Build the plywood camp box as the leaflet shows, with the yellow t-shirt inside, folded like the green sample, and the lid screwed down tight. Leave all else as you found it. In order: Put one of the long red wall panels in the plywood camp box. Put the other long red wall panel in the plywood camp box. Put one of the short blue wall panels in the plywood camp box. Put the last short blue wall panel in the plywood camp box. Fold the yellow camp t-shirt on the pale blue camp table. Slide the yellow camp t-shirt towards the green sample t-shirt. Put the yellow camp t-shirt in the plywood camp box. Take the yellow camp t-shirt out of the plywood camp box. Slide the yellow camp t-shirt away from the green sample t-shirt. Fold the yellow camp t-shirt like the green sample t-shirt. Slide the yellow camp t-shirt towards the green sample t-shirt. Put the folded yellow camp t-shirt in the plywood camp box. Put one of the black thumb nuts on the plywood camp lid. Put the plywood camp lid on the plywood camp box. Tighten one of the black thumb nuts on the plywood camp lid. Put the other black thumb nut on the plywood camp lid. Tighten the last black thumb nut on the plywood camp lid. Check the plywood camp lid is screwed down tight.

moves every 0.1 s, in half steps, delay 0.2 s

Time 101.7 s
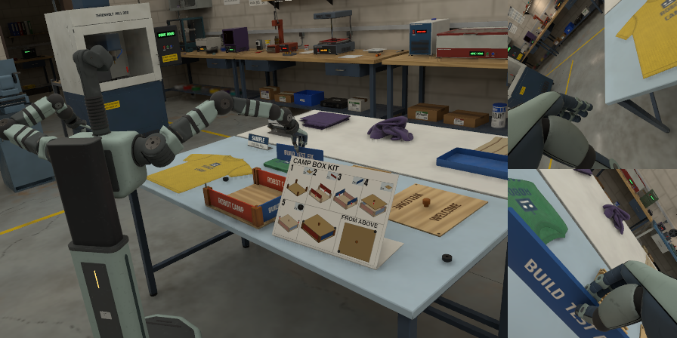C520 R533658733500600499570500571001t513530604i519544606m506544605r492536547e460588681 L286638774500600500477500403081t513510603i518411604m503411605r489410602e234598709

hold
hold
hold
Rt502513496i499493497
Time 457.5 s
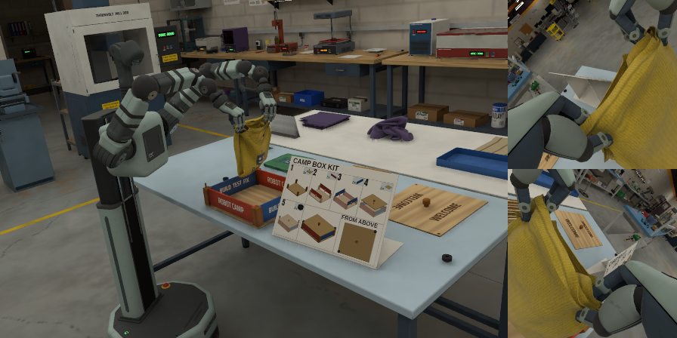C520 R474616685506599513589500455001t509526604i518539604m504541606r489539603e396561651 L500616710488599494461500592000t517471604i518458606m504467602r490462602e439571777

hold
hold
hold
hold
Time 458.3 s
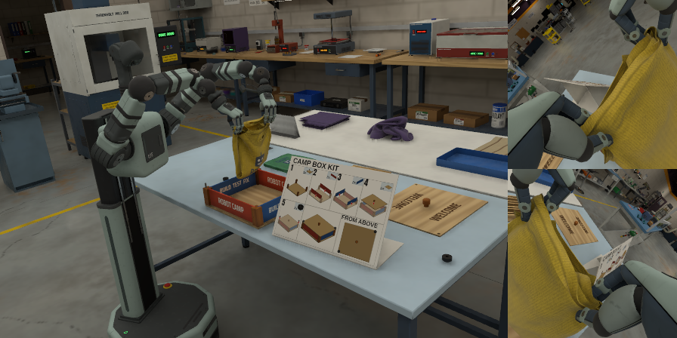C520 R473616682506599512588500452001t509526604i518539604m504541606r489539603e394561650 L500616706488599495463501593000t517471604i518458606m504467602r490462602e441571775

hold
hold
hold
hold
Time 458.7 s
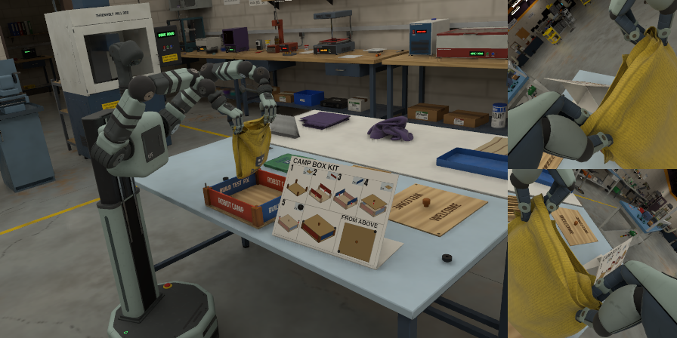C520 R473616682506599512588500452001t509526604i518539604m504541606r489539603e394561650 L500616706488599495463501593000t517471604i518458606m504467602r490462602e441571775

R501502494498500496500 L501502494498500498500
R507506487497502492500e498498500 L507506487494500497500
R512512480495502491500e496496500 L514510480490498497500
R517514474492502487500e500500498 L519514476487498495500
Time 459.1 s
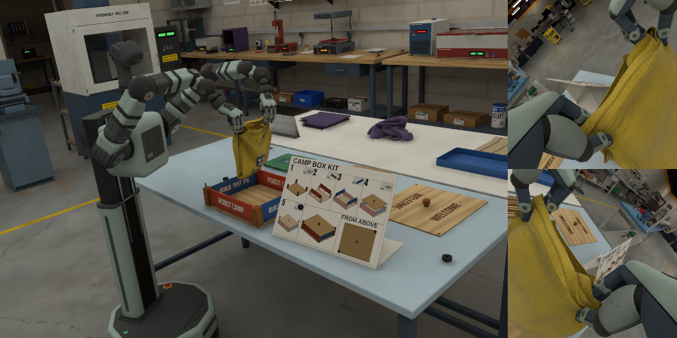C520 R473616681508599511588499452001t509526604i518539604m504541606r489539603e394561650 L500616705488599494463501593000t517471604i518458606m504467602r490462602e441571775

R519516472492504487500t508533485 L521516471485498494500
R519516472494504487500 L521516471485498494500
R517518474492502485500 L521518473485500494500
R515520474492502485500 L519520474485500494500
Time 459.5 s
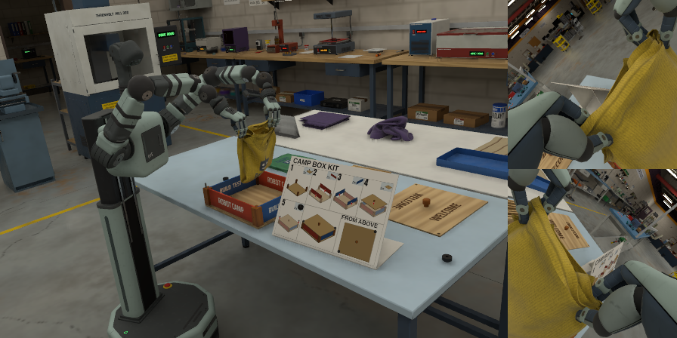C520 R478619676516598506586489451001t509526604i518539604m504541606r489539603e394561649 L505619700492598485463511592000t517471604i518457606m504467602r490462602e445576775

R515522474492504487500 L517522476485498496500
R515524476494504487500 L515524478485498496500
R515528478494502487500 L515528478487498495500
R514528480495500489500 L514530478489498495500
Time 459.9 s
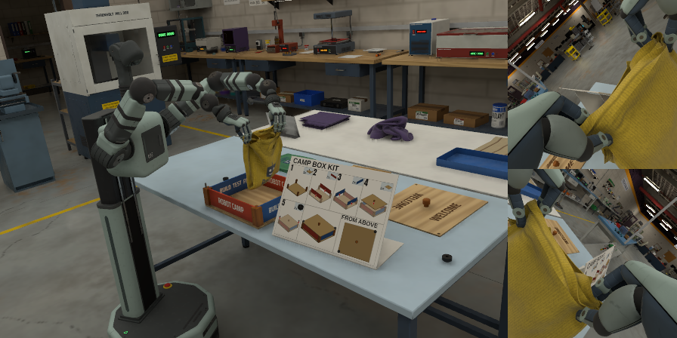C520 R482623670526597501583478450001t509526604i518539604m504542607r489540603e396563648 L510623694495597474462522590000t517471604i518457606m504467602r490462602e449582775

R512532478493502491500 L514530480489498495500
R512532480495502489500 L512532482489498495500
R510532483495502489500 L510532483489498495500
R510530483495502491500 L510532483489500495500
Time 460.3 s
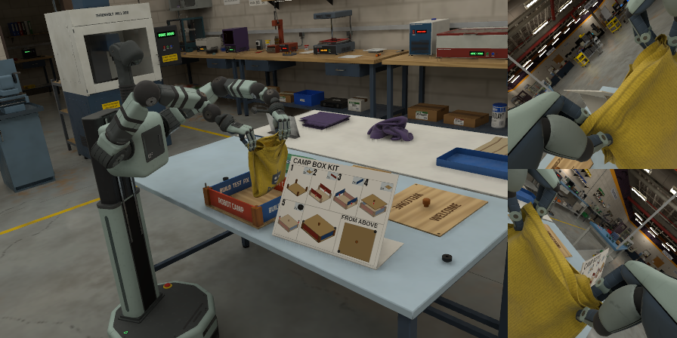C520 R486630666534594496581469450001t509527604i518539604m504542607r489540603e399566647 L514630690499594466462531587000t517471604i518457606m504466602r490462602e452588775

R508526485495500493500 L509526487491500495500
R505518489497500494500 L505516491494498497500
R500508496 L499506494
R496500498500500498500
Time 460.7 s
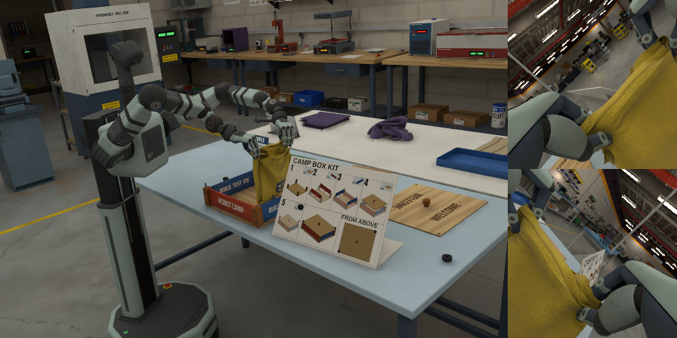C520 R489637662540591492578461450001t509527604i518539604m504542607r489540603e402569647 L517637686502591459463539584000t517471604i518457606m504466602r490462602e455594774

R496498498
hold
hold
hold
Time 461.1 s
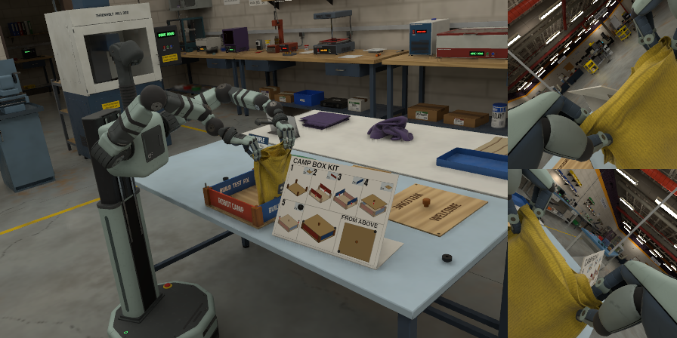C520 R490638662542590491577460451001t509527604i518539604m504542607r489540603e403570647 L518638686503591458462540583000t517471604i518457606m504466602r490462602e455595774

R498498496 L498498498
L498498496
L496498497
hold
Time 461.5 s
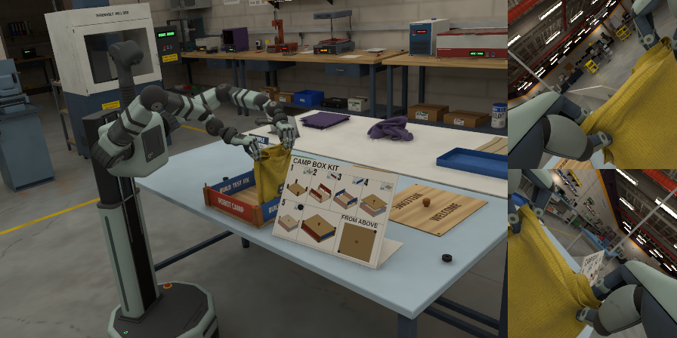C520 R490638661542590491577460451001t509527604i518539604m504542607r489540603e403570647 L518638685503591458462540583000t517471604i518457606m504466602r490462602e455595774

hold
hold
hold
hold
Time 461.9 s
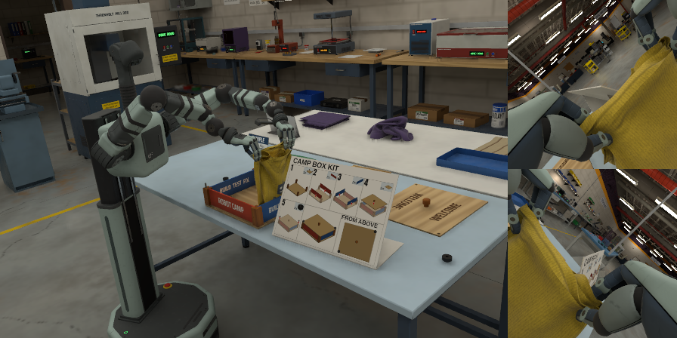C520 R490638661542590491577460451001t509527604i518539604m504542607r489540603e403570647 L518638685503591458462540583000t517471604i518457606m504466602r490462602e455595774

hold
hold
hold
hold
